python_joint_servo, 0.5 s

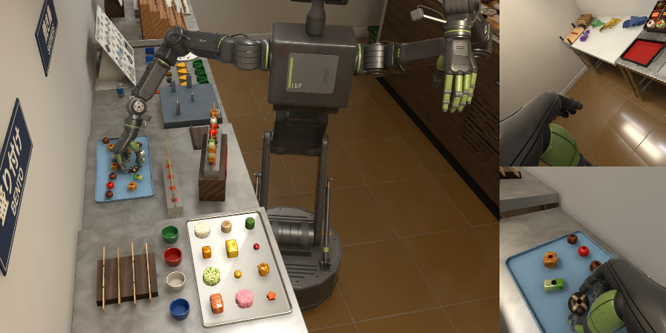R joints 101 126 -136 90 120 -17 -10, 196 -623 20, 26 32 -91, 71 -71 -5, 20, tips 15 22 125, 15 72 126, 6 43 74, -10 40 66, -21 39 60. L joints 132 51 -87 85 92 -97 35, 482 289 553, 0 0 -100, -100 0 0, 96, tips 15 12 123, 21 -106 124, 4 -106 125, -13 -107 122, -28 -104 102. Torso joints 465. Base. Camera 1566 -160 1161, -78 -2 -63, -5 100 3
right.servo_j([1.761, 2.193, -2.375, 1.566, 2.094, -0.294, -0.169])
right.gripper.move(0.020)
right.move_thumb(0.015, 0.022, 0.125)
right.move_index(0.015, 0.072, 0.126)
right.move_middle(0.006, 0.043, 0.074)
right.move_ring(-0.010, 0.040, 0.066)
right.move_little(-0.021, 0.039, 0.060)
left.servo_j([2.299, 0.889, -1.511, 1.488, 1.614, -1.699, 0.603])
left.gripper.move(0.096)
left.move_thumb(0.015, 0.012, 0.123)
left.move_index(0.021, -0.106, 0.124)
left.move_middle(0.004, -0.106, 0.125)
left.move_ring(-0.013, -0.107, 0.122)
left.move_little(-0.028, -0.104, 0.102)
torso.move(0.465)
base.move(0.000, 0.000, 0.000)

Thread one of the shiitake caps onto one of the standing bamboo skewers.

right.servo_j([1.812, 2.243, -2.391, 1.580, 2.082, -0.272, -0.224])
right.gripper.move(0.002)
right.move_thumb(0.015, 0.029, 0.123)
right.move_index(0.015, 0.064, 0.125)
right.move_middle(0.006, 0.043, 0.071)
right.move_ring(-0.010, 0.040, 0.064)
right.move_little(-0.021, 0.039, 0.058)
